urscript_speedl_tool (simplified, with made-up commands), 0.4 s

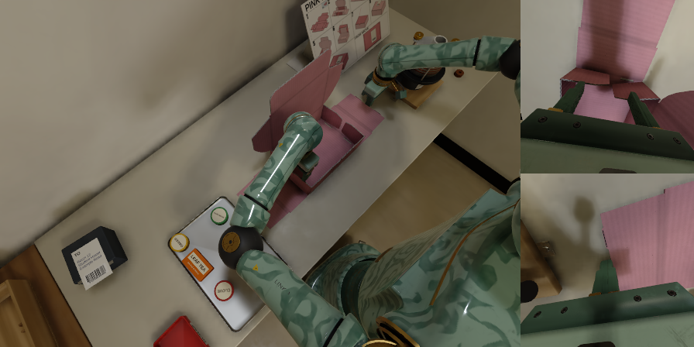R 378 815 620, 1 100 1, -73 1 -68, 0. L 82 739 328, 0 100 1, -69 -1 73, 78. Base. Camera 827, -3 92 39, 100 3 0

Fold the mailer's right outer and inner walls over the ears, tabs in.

right: speedl(in_tool([-0.002, 0.001, -0.018, 0.00, 0.00, 0.00]), a=5)
right: rq_move(255)
left: speedl(in_tool([0.000, 0.000, 0.000, -0.01, 0.00, 0.00]), a=5)
left: rq_move(70)
set_base([0.000, 0.000, 0.000])
